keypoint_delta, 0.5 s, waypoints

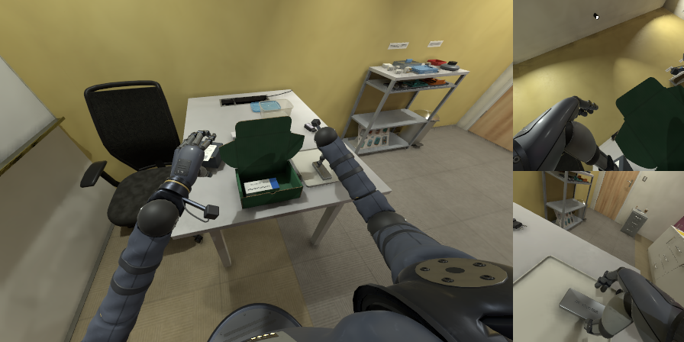R 310 512 557, -9 97 21, 97 3 23, 58, tips 15 10 125, 24 83 126, 7 83 125, -10 40 66, -22 39 59. L -137 327 391, 17 53 83, -11 85 -52, 96, tips 15 12 123, 21 -106 124, 4 -106 125, -13 -107 122, -28 -104 102. Camera 1304, 0 71 71, 100 0 0

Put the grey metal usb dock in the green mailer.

R495543509495501498503501502t500500500i500500500m500500500r500500500l500500500 L500500500
